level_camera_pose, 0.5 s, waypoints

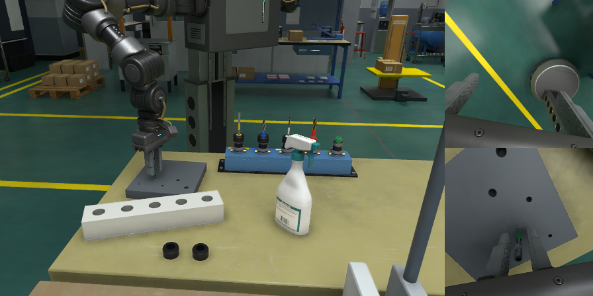R -192 445 886, 0 100 0, -45 0 -89, 24. L 648 61 1520, 0 100 0, -79 0 -61, 110. Base. Camera 503, 0 39 92, 100 0 0
R452611471500600500455500411024 L662515630500600500421500439110 B500500500

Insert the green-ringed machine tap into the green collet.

R452612471500600500455500411000
